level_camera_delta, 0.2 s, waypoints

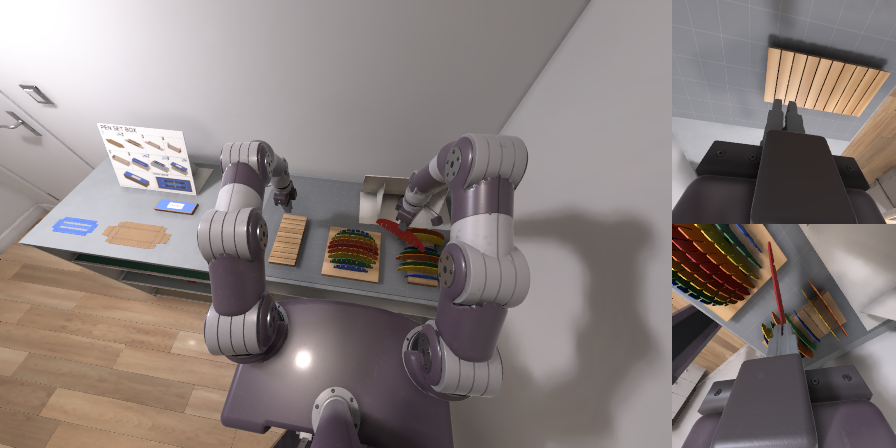R 242 679 433, 1 100 0, 63 -1 77, 1. L -196 737 556, -1 100 1, -15 0 -99, 8. Base. Camera 872, 0 84 55, 100 0 0

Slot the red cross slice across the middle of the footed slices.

R455501493500531500499 L501500499500500500501 B500500500
